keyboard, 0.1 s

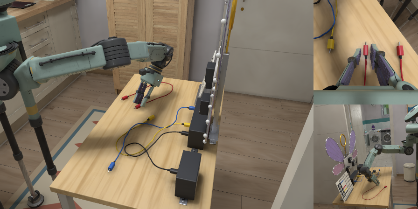R -69 648 1002, -42 81 -41, -70 0 71, 26. Base. Camera 675, 0 55 83, 100 -1 0

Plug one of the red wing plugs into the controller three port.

> x26
